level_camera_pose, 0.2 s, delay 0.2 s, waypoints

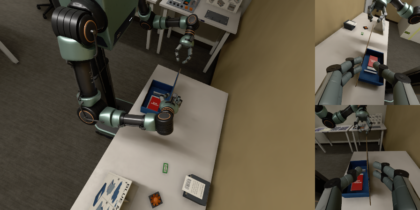R 164 636 418, 27 46 84, 95 2 -31, 24, tips 0 -21 146, 12 20 147, -12 20 147. L 240 636 697, -21 58 -78, -98 -17 14, 24, tips 0 21 146, 12 -20 147, -12 -20 146. Base. Camera 1753, 12 86 49, 99 -14 0
R541659355527546584595502469024t500500500i500500500m500500500 L560659424479558422402483514024t500500500i500500500m500500500 B500500500

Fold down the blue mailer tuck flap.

R542659354527548584595502468024 L563660419472548417405497530023 B500499500
